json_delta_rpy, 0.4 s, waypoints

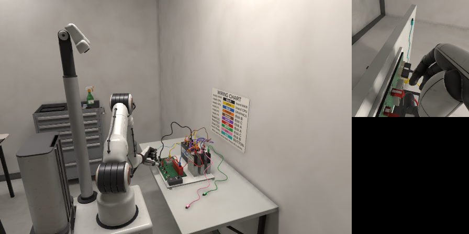R 393 556 60, 88 7 -47, -2 99 10, 7, tips 24 46 154, 25 88 157, 9 61 103, -14 58 87, -30 56 81. Base. Camera 37 -789 814, 32 90 -29, 94 -34 -1

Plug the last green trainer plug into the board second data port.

{"arm": {"position": {"x": -1.4, "y": -1.9, "z": 5.7}, "rotation": {"roll": 1.3, "pitch": 0.4, "yaw": 1.0}, "grip": 0.10, "thumb": {"thumb_x": 0.4, "thumb_y": -4.0, "thumb_z": 0.0}, "index": {"index_x": -1.0, "index_y": 4.0, "index_z": -1.0}, "middle": {"middle_x": 0.0, "middle_y": 1.0, "middle_z": 1.7}, "ring": {"ring_x": 0.0, "ring_y": -0.2, "ring_z": 5.2}, "little": {"little_x": 0.0, "little_y": 0.0, "little_z": 3.0}}, "base": {"forward": 0.1, "left": -0.4, "turn_left": 0.0}}
